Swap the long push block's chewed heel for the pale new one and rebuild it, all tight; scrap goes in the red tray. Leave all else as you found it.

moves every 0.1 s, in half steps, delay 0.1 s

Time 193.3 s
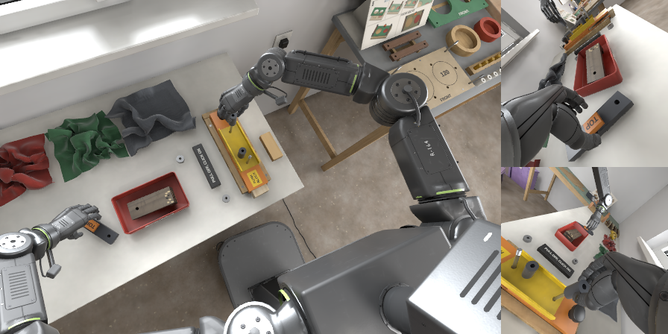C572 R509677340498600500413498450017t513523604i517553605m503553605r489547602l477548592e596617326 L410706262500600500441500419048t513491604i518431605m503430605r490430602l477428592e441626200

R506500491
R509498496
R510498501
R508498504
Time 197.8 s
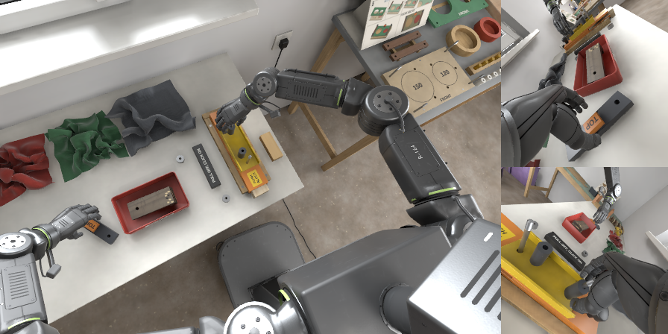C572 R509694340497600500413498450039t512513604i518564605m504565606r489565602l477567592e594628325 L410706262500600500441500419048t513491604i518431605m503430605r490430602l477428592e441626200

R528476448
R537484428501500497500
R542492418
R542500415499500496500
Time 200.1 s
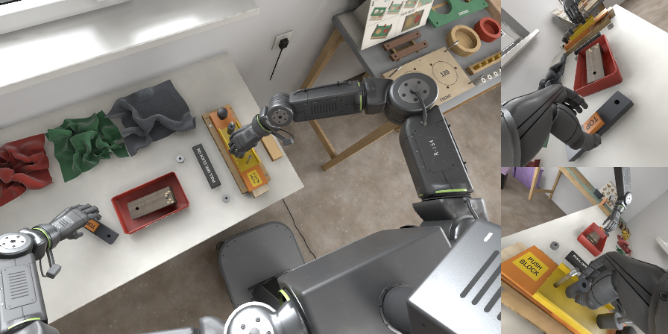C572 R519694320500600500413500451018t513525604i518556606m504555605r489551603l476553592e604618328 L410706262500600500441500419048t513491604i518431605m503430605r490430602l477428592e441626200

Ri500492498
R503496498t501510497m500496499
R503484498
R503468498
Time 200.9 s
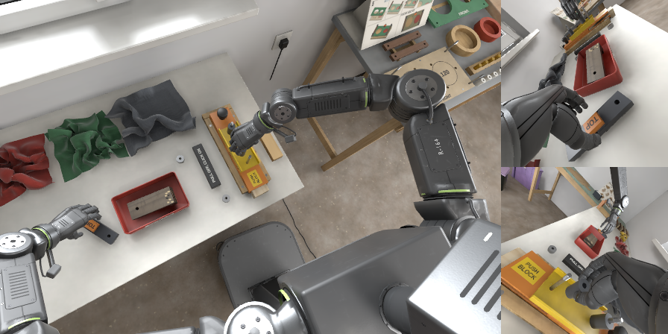C572 R519687320500600500413500451017t512525604i518555605m503555605r489549603l476551592e606614328 L410706262500600500441500419048t513491604i518431605m503430605r490430602l477428592e441626200

R509424492t501507498i500495498e512454497
R515436486t501508498e517458496
R522456476
R528476470
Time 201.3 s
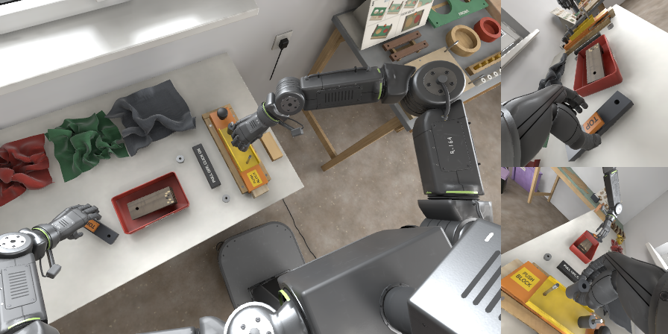C572 R519675319500600500413500451018t512524605i518554605m503555605r489549603l476551592e608606327 L410706262500600500441500419048t513491604i518431605m503430605r490430602l477428592e441626200

R528494470
R524506475
R517510482
hold
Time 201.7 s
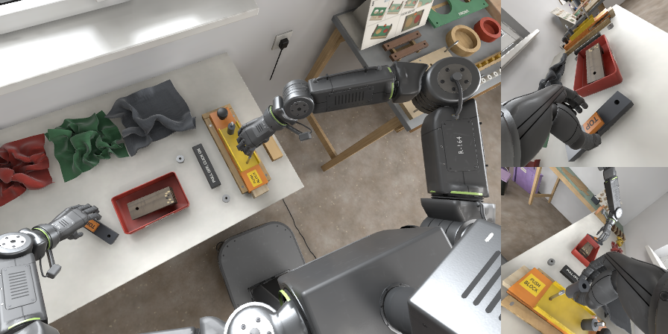C572 R523673314500600500413500451018t512524605i518554605m503555605r489549603l476551592e612603327 L410706262500600500441500419048t513491604i518431605m503430605r490430602l477428592e441626200

hold
hold
R503500498
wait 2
R505506497
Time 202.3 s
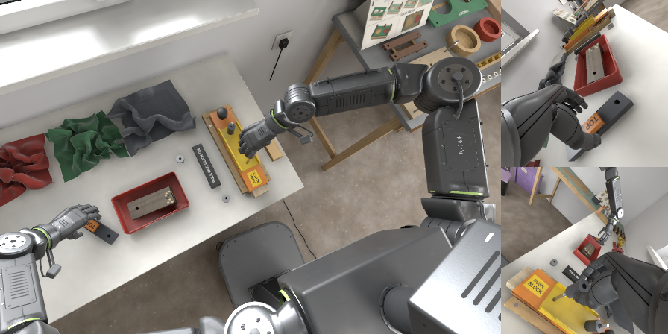C572 R524674313500600500413500451018t512524605i518554605m503555605r489549603l476551592e612603327 L410706262500600500441500419048t513491604i518431605m503430605r490430602l477428592e441626200

R505512497502500499500
R504516495
R503514498
R502508499502500499500
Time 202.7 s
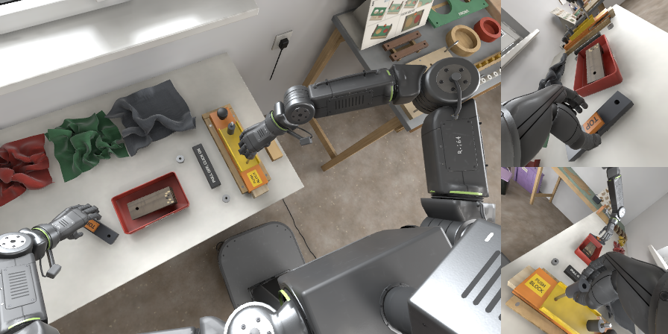C572 R524676313501600501413501451018t512524605i518554605m503555605r489549603l476551592e612603327 L410706262500600500441500419048t513491604i518431605m503430605r490430602l477428592e441626200

R501504502
R499500498
R499500496
R503500493
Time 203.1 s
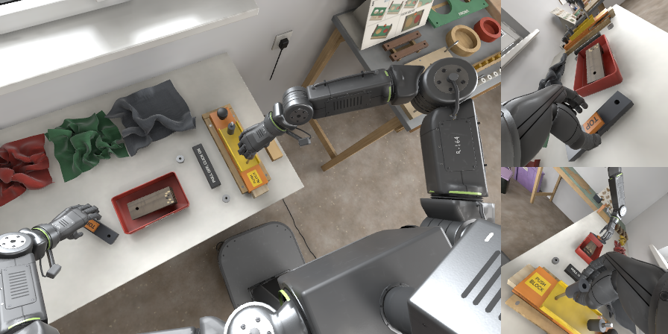C572 R524677313501600501413502451018t512524605i518554605m503555605r489549603l476551592e611604327 L410706262500600500441500419048t513491604i518431605m503430605r490430602l477428592e441626200

R507500493
R509498496
R510498501
R506498506
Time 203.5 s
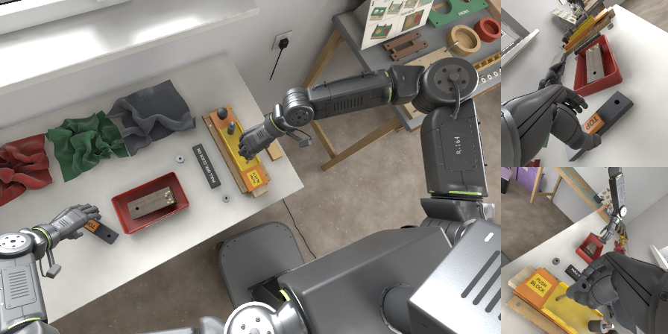C572 R524677312501600501413502451018t512524605i518554605m503554605r489549603l476551592e611604327 L410706262500600500441500419048t513491604i518431605m503430605r490430602l477428592e441626200

R502500506
R499504503
R501506497e490500499
hold
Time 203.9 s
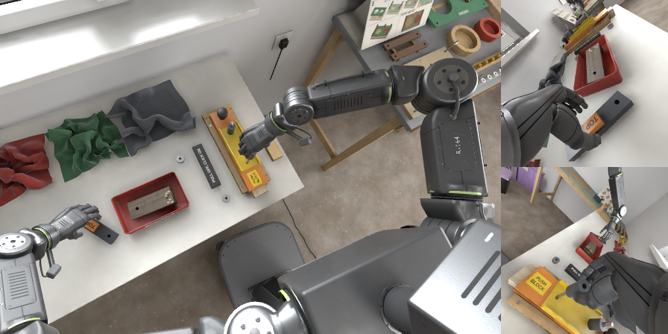C572 R524677313501600501413502451018t512524605i518554605m503554605r489549603l476551592e611604327 L410706262500600500441500419048t513491604i518431605m503430605r490430602l477428592e441626200

R502502496t501509497
R502500496m500497498
hold
Ri500495499
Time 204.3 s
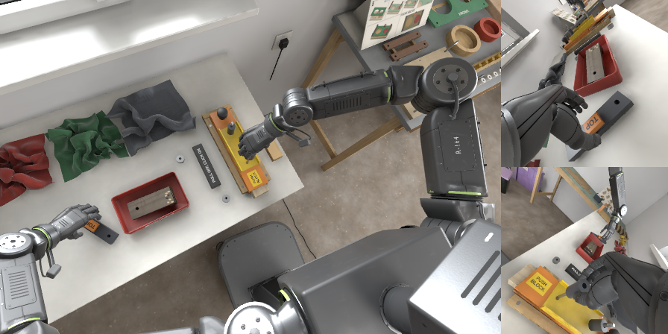C572 R524678313501600501413502451017t512525604i518555605m503555605r489549603l476551592e611604327 L410706262500600500441500419048t513491604i518431605m503430605r490430602l477428592e441626200

hold
hold
R503516498 L503514501t500498500i500501500r500504500l500503500
R503534498 L503530501t500490500i500505500m500502500
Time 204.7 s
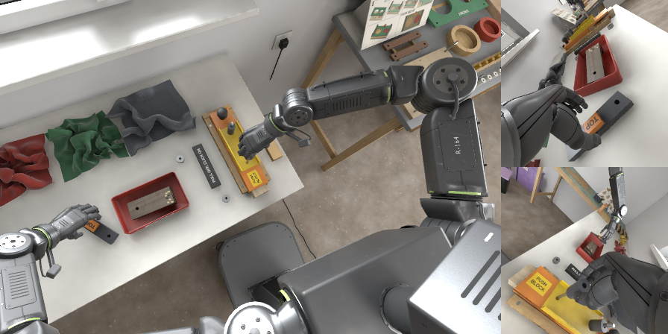C572 R524678313501600501413502451017t512525604i518555605m503555605r489549603l476551592e611604327 L410706262500600500441500419048t513491604i518431605m503430605r490430602l477429592e441626200

R503558498 L504542502t500497500i500502500r500502500l500501500
R502568499t501509498m501496499 L504542502500498500500t500493500i500504500r500501500l500501500
R502566499i499494499e485538503 L504530502t499502500i499500500m500502500
R503554498t501510498e487530502 Li499500500
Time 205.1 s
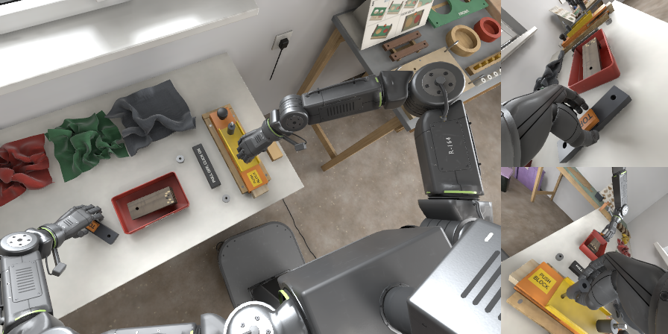C572 R524686313501600501413502451017t512525604i518555605m503555605r489549603l476551592e609608328 L411713262500600500441500419039t513485604i518435605m503432605r490433602l477431592e441629203

R503542498t501511497e491526501 Li500499500
R503534498i500494498e488522500 L503498498t500501500
R503524498
R503514498
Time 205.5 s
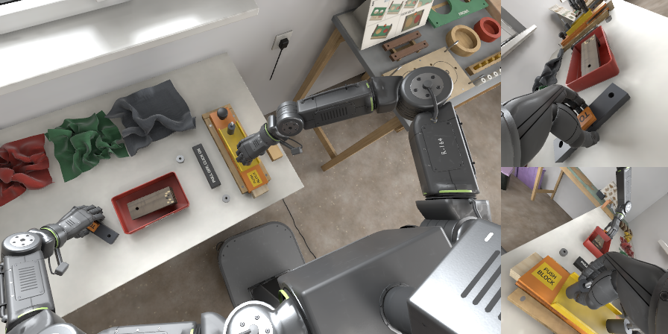C572 R524693313501600501413502451017t511525604i518554605m504555605r489549603l476551592e608612328 L411714262500600500441500419041t512487604i518434605m503433605r490434602l477432592e441630204

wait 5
L504496499
hold
hold
Rt503511497m500495499
hold
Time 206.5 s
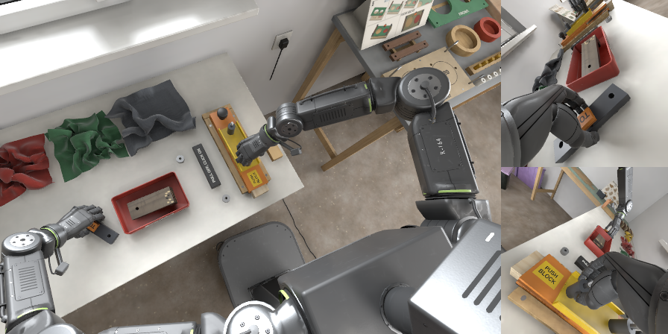C572 R524695313501600501413502451017t511525604i518554605m504555605r489549603l476551592e607613328 L411714262500600500441500419041t512487604i518434605m503433605r490434602l477432592e441630204

hold
Rt501506499i500497500m500498499 Lt500495500i500505500m500504500r500505500l500504500
Rt499500500i500500501m500500499
Rt500499500i500501500m500501500r500501500l500501500 Li500505500m500504500r500505500l500504500
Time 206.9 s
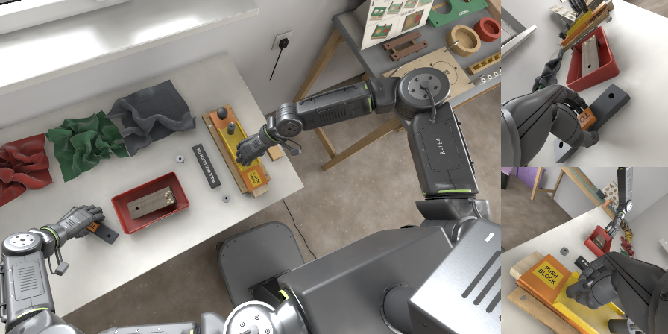C572 R524695313501600501413502451017t512525604i518554605m504555605r489549603l476551592e607613328 L411714262500600500441500419039t513486604i518435605m503434605r490435602l477433592e441630204

Rt500499500i500502499m500502500r500502500l500502500 Lt500496500i500505500m500504500r500505500l500504500
Rt500498500i500502499m500502500r500503500l500503500 Lt500501500i500499500m500504500r500505500l500504500
Rt500497500i500503500m500503500r500504500l500504500 Li500499500m500504501r500505500l500505500
Rt501491500i500508500m500508500r500512500l499512500 Lm500504501r500501500l500505500
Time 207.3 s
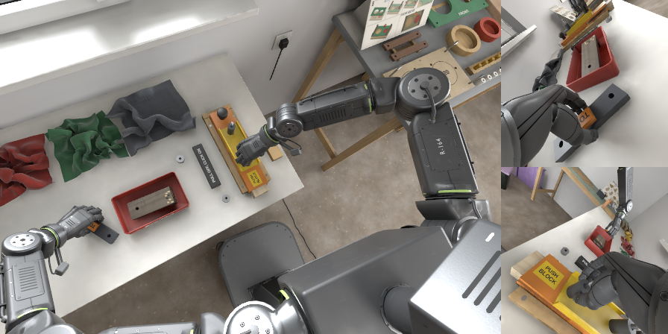C572 R524695313501600501413502451021t511523604i518556605m503557605r489551603l476553592e607613328 L411714262500600500441500419032t512484604i518439606m503440605r490441602l477438592e441630204

Rt501487500i500513500m500513500r500517500l500516500 Lm500505500l500505500
Rt501484500i500516500m500516500r500520499l500519499 Lt500493499i500503499m500501499r500501499l500502500
Rt500482500i500517500m500517500r500516500l500517497 Lt501481496i500509498m501503498r500503499
Rt500482499i499516500m500518500r500516499l501515495 Lt502471492i500514497m501506497r500503499
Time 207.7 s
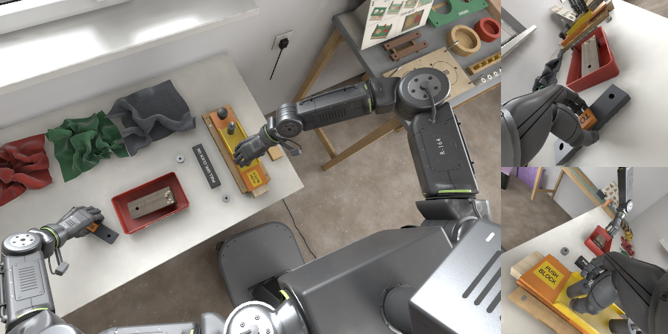C572 R524695313501600501413502451047t512510605i518570605m503570605r489569603l476570592e607613328 L411714262500600500441500419032t513486604i518439605m503442606r490443602l477444592e441630204

Rt500485499i500514499m500514500r500513500l501511495 Lt502471491i499514497m501509497r500504499
Rl500507496 Li499516496m500510497l500501500
Ri500503499r500506500
Rl500502499
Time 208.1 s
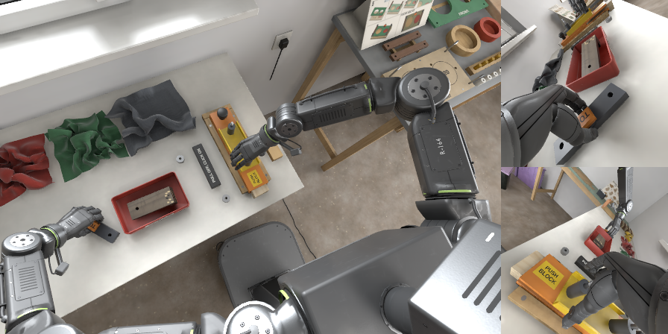C572 R524695313501600501413502451081t512490604i518588605m503589605r489586602l477586587e607613328 L411714262500600500441500419028t513482604i517440605m504442605r489443602l477444592e441630204

Lt502471490l500501500
hold
hold
hold
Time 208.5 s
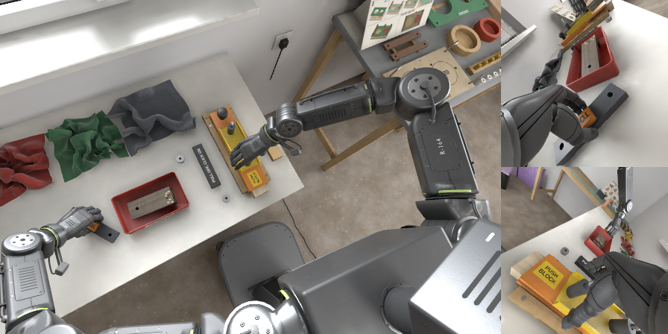C572 R524695313501600501413502451081t512490603i518588605m503589605r489590602l476588586e607613328 L411714262500600500441500419028t514482604i517440605m503442605r489443602l477445592e441630204

hold
Re506516501
Re518540502 Lt500472490e499506503
Re527566501
Re532584498
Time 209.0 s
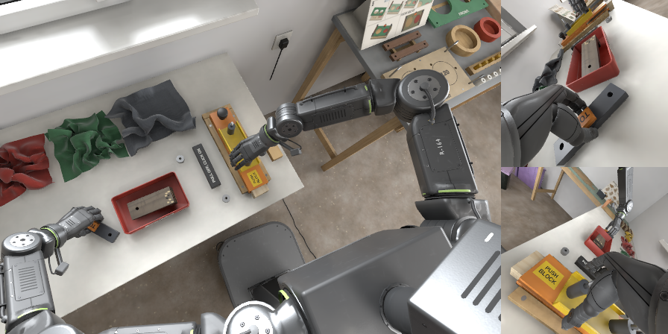C572 R524695313501600501413502451081t512490603i518588605m503589605r489590602l476588586e608615328 L411714262500600500441500419028t513482604i517440605m503442605r489443602l477445592e441630204

Re532592494
Re531590489
hold
L502494499
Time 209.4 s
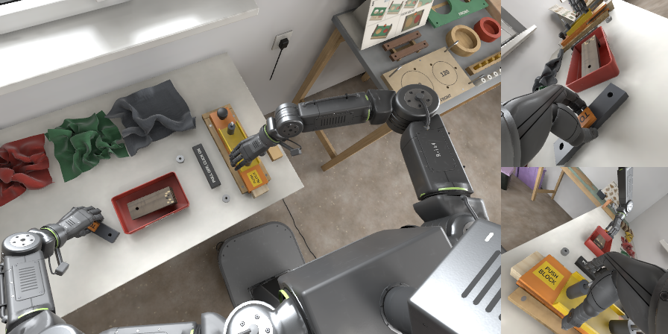C572 R524695313501600501413502451081t512490603i518588605m503589605r489590602l476588586e613628328 L411714262500600500441500419028t513482604i517440605m503442605r489443602l477445592e441630204

L502480499
L504460499
R502498499 L512430504500502500500
R503496498 L525410512500504500500
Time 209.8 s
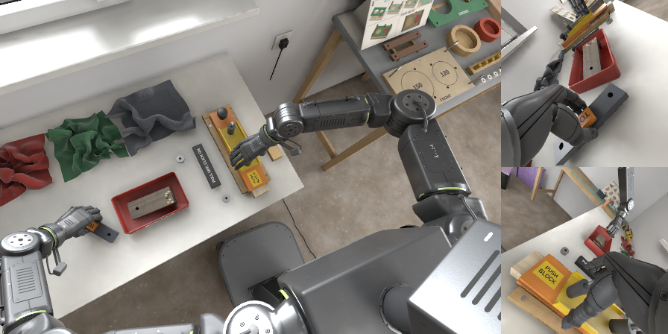C572 R524695313501600501413502451081t512490603i518588605m503589605r489590602l476588586e615632327 L411711262500600500441500419028t513482604i517440605m503442605r489443602l477445592e441629203

R506484494502500503500 L553412530500508500500
R508476487505500504500 L581426547500514500500
R513476480509500506500 L606444562500518500500
R519484471513500508500 L617458569500520500500
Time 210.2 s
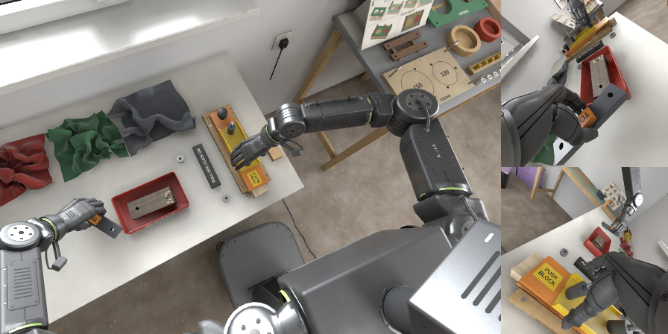C572 R525693312500600503413501451081t512490603i518588605m503589605r489590602l476588586e616631327 L419698267500600500437500422028t513482604i517440605m503442605r489443602l477445592e442624197

R522492464517500511500 L622466573502520499500
R527498458519500514500 L625470571502520499500
R540502455523500516500 L625470571502520499500
R555508457528500517500 L625470571500520500500t499472490r501504499e492504546
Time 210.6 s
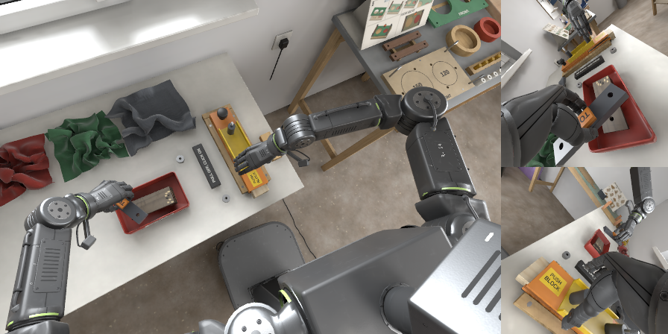C572 R528692307495599512413501451081t512490603i518588605m503589605r489590602l476588586e619629327 L437693279500600500429500429028t513482604i517440605m503442605r489443602l477445592e441623198

R577518471533500521500 L625470573500520500500
R589528487536500522500 L625470573500520500500
R577546497528500517500 L625470573500520500500
R553556501519500511500 L625470573502522499500
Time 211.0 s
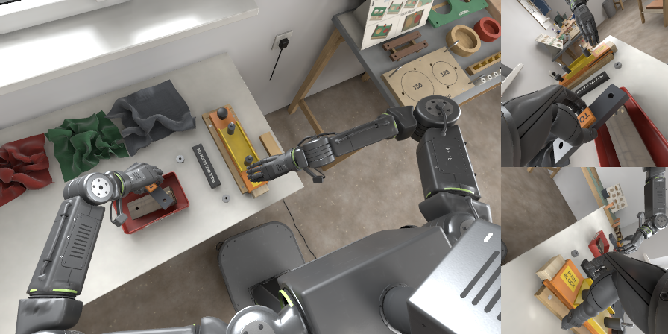C572 R538695304484595529413500452081t512490603i518588605m503589605r489590602l476588586e631633325 L456689290499600499422499437028t512482604i517441605m503442605r490443602l477445592e440624205

R527556501 L624470572502522499500
R512546500504500502500 L622470573502520499500
R504534499 L624470572502520499500
R503526498 L624472572500520500500e518506608
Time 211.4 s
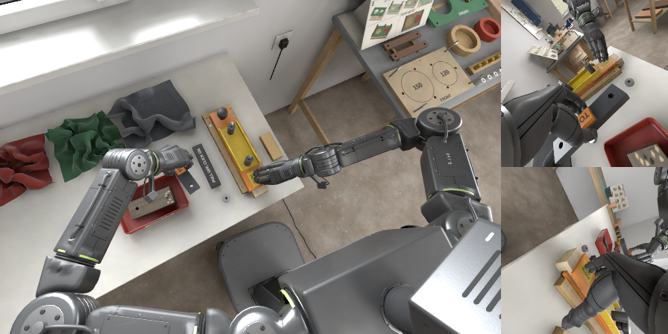C572 R543703304481592534413500452081t512490603i518588605m503589605r489590602l476588586e639639321 L475685302500600500416499446028t512482604i517441605m503442605r490443602l477445592e440626218

R503518498 L625472571500520500500e525504611
L624474572500518500500e533500615
L624478572502516499500e541500617
L621482571502512499500
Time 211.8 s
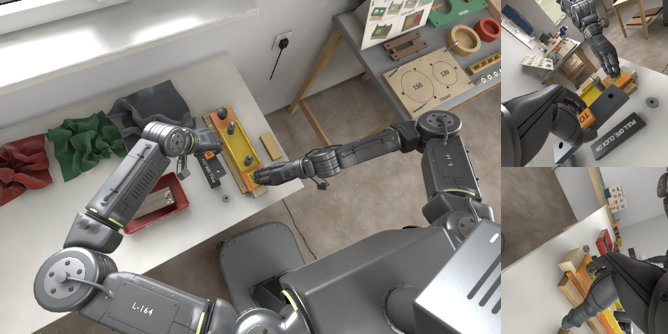C572 R543704304479592533413498451081t512490603i514590603m502590605r489590602l476588586e640641320 L495681313499600499410499456028t512482604i517441605m503442605r490443602l477445592e444627235

Ri504498501 L618488566
L605494558
Ri505498501m502499500 L580504541
Ri505497501 L551510526
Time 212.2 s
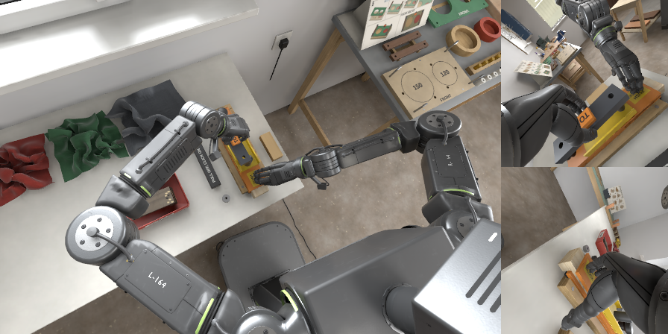C572 R543704304479592533413497451081t512490603i514590603m503590605r489590602l476588586e640641320 L513679323499600499409499460028t512482604i517441605m503442605r490443602l477445592e451627252

L526512514
Ri506497501m502498501 Lt502472490
hold
Ri507497501 L502500499
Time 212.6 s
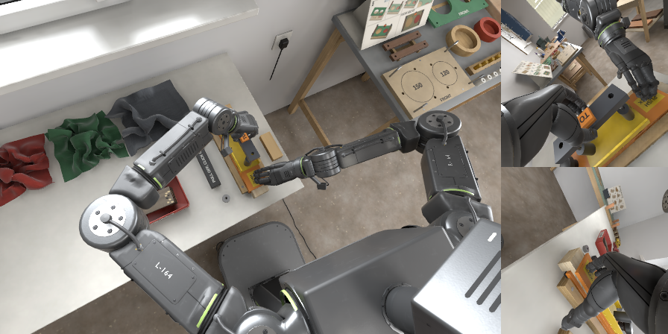C572 R543704304478592533413497451081t512490603i515589604m503590605r489590602l476588586e640641320 L518681326500600500409500459028t512482604i517441605m503442605r490443602l477445592e455628257

Rm501499501
Ri507497501
Ri507497501
R500512500i508497501
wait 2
Ri508497501
hold
Rm499500500 L499500498
Ri508497501 L496500498
hold
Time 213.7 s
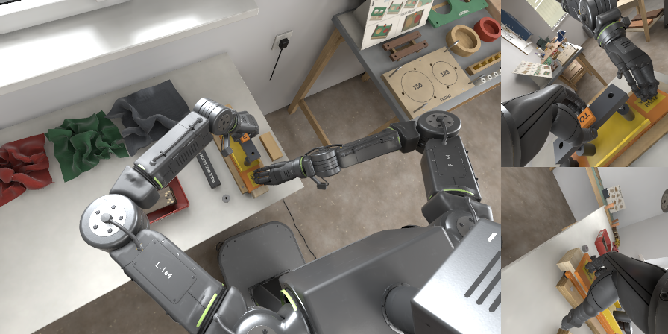C572 R543704304478592533412497452081t512490603i517589604m504589606r489590602l476588586e640641320 L518681326500600500409500459028t512482604i517441605m503442605r490443602l477445592e455629257

hold
Ri509497500
hold
Ri509498500
Ri509498500
Ri509499500
hold
Ri510499500
L499500498
L499504498501504497500
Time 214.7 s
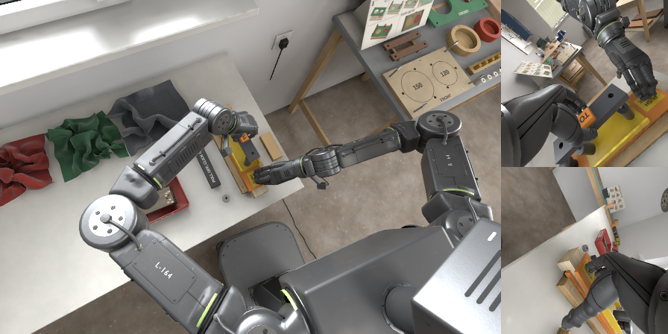C572 R543704304478592533412497452081t512490603i518590604m503589606r489590602l476588586e640641320 L517681326500600500409500459028t512482604i517441605m503442605r490443602l477445592e455629257

Ri510499499 L497508499501506497500
L498510501
Ri510500499 L497508502501504497500
L497506499
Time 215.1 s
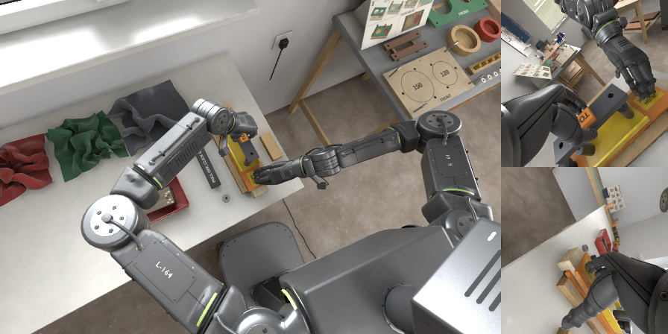C572 R543704304478592533412497452081t512490603i518590604m503589606r489590602l476588586e640641320 L517682326501600500408501462028t512482604i517441605m503442605r490443602l477445592e455630257

L497504495
L497502492
L500502493
L504500495
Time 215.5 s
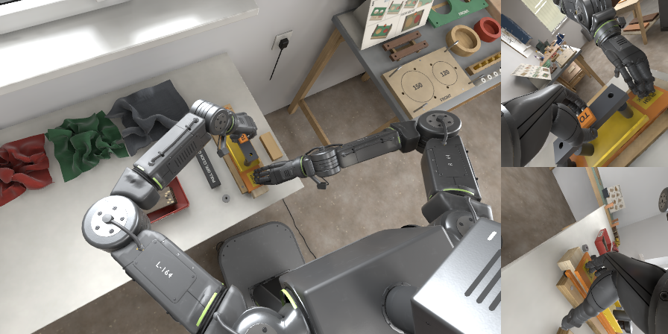C572 R543704304478592533412497452081t512490603i518591603m503589606r489590602l476588586e640641320 L517683326502600500407502462028t512482604i517441605m503442605r490443602l477445592e455631257

Ri509500499 L504500499
Ri509500499 L504498502
Ri509500499 L499500503
Ri509500499 L498502501
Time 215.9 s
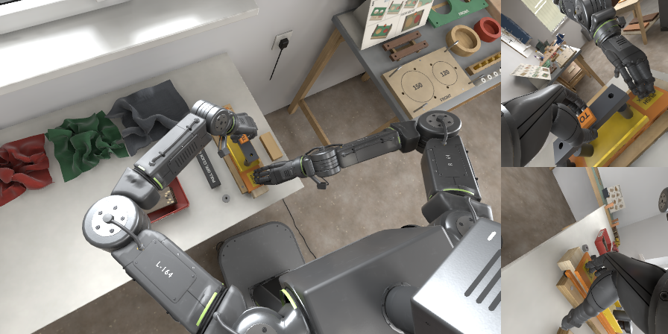C572 R543704304478592533412497452081t512490603i518591603m503589606r489590602l476588586e640641320 L517683326502600500407502462028t512483604i517441605m503442605r490443602l477445592e455631257

L499506498
hold
hold
hold
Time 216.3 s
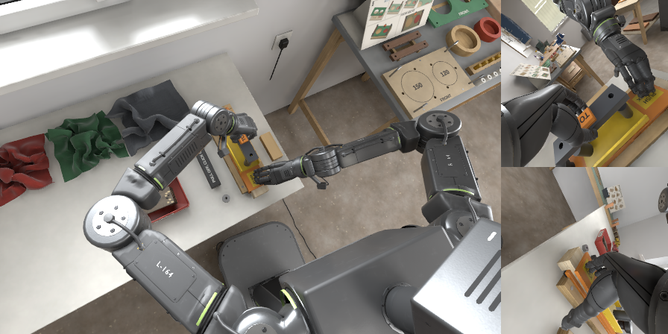C572 R543704304478592533412497452081t512490603i518591603m503589606r489590602l476588586e640641320 L517684326502600500407502462028t512483604i517441605m503442605r490443602l477445592e455631257

hold
L499510498
Rm500500499 L499522498e503506501
L499532498e505508504
L499532498
